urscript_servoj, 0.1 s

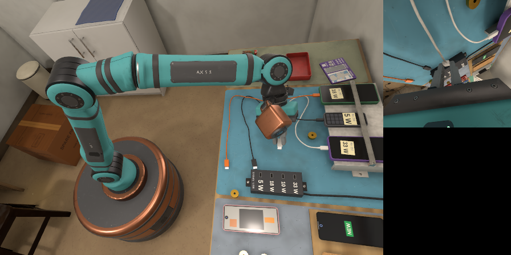R joints 0 18 88 -37 76 129, 833 -131 896, 0 -59 -81, 88 -38 29, 15. Camera 690 -445 1568, -17 52 -84, 97 -7 -24
servoj([-0.0005, 0.3170, 1.5378, -0.6521, 1.3346, 2.2447])
rq_move(221)

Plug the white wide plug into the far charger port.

servoj([0.0928, 0.2571, 1.5600, -0.4506, 1.1379, 2.4341])
rq_move(255)
